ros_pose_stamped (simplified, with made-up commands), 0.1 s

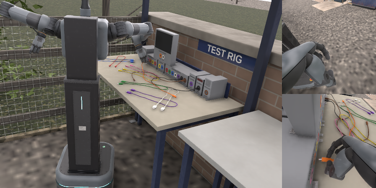R 552 -452 875, 22 -38 -90, -97 -14 -18, 0, tips 16 33 108, 25 54 110, 6 45 63, -14 43 56. L 280 440 989, 5 47 -88, 97 19 15, 19, tips 17 -22 108, 26 -70 109, 6 -44 75, -13 -40 67. Base. Camera -1668 -260 1568, 91 -7 -41, -4 -100 7
right_pose: {position: {x: 0.5520, y: -0.4524, z: 0.8747}, orientation: {x: 0.723, y: -0.653, z: 0.215, w: 0.068}}
right_gripper: {position: 0.0000}
right_thumb: {thumb_x: 0.0159, thumb_y: 0.0334, thumb_z: 0.1079}
right_index: {index_x: 0.0245, index_y: 0.0540, index_z: 0.1096}
right_middle: {middle_x: 0.0056, middle_y: 0.0452, middle_z: 0.0634}
right_ring: {ring_x: -0.0136, ring_y: 0.0428, ring_z: 0.0561}
left_pose: {position: {x: 0.2800, y: 0.4397, z: 0.9888}, orientation: {x: -0.602, y: -0.761, z: -0.205, w: 0.132}}
left_gripper: {position: 0.0185}
left_thumb: {thumb_x: 0.0174, thumb_y: -0.0220, thumb_z: 0.1078}
left_index: {index_x: 0.0261, index_y: -0.0704, index_z: 0.1087}
left_middle: {middle_x: 0.0056, middle_y: -0.0436, middle_z: 0.0747}
left_ring: {ring_x: -0.0131, ring_y: -0.0399, ring_z: 0.0670}
base: {forward: 0.0000, left: 0.0000, turn_left: 0.000}

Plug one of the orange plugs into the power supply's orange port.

right_pose: {position: {x: 0.5546, y: -0.4585, z: 0.8737}, orientation: {x: 0.723, y: -0.653, z: 0.216, w: 0.068}}
right_gripper: {position: 0.0004}
right_thumb: {thumb_x: 0.0189, thumb_y: 0.0463, thumb_z: 0.1019}
right_index: {index_x: 0.0235, index_y: 0.0430, index_z: 0.1027}
right_middle: {middle_x: 0.0056, middle_y: 0.0449, middle_z: 0.0641}
right_ring: {ring_x: -0.0134, ring_y: 0.0429, ring_z: 0.0561}
left_pose: {position: {x: 0.2799, y: 0.4398, z: 0.9888}, orientation: {x: -0.601, y: -0.761, z: -0.205, w: 0.132}}
left_gripper: {position: 0.0187}
left_thumb: {thumb_x: 0.0176, thumb_y: -0.0220, thumb_z: 0.1078}
left_index: {index_x: 0.0266, index_y: -0.0704, index_z: 0.1087}
left_middle: {middle_x: 0.0056, middle_y: -0.0433, middle_z: 0.0748}
left_ring: {ring_x: -0.0133, ring_y: -0.0399, ring_z: 0.0671}
base: {forward: 0.0001, left: 0.0000, turn_left: 0.000}
